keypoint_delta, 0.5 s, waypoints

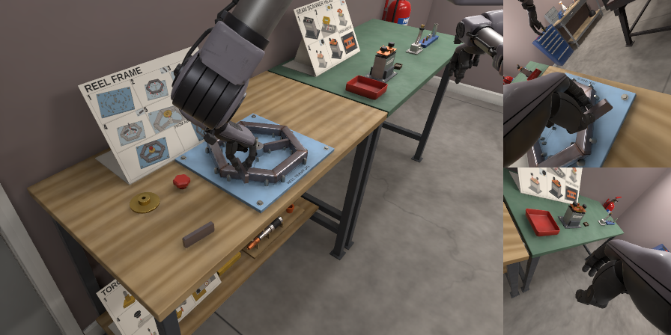R 676 500 1131, 1 100 0, 18 0 98, 36, tips 15 21 124, 23 73 125, 5 73 126, -11 40 66, -27 38 59. L -23 606 779, 0 100 0, -94 0 -33, 4, tips 15 -38 123, 21 -57 125, 5 -56 125, -12 -41 57, -27 -39 52. Base. Camera 1546, 0 62 79, 100 -1 0

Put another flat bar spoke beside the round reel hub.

R500500500499500496500500505t500500500i499500500m500500500r500500500l500500500 L521500570504501509498500492t505467483i498519491m500518490r500498499l500498499 B500500500
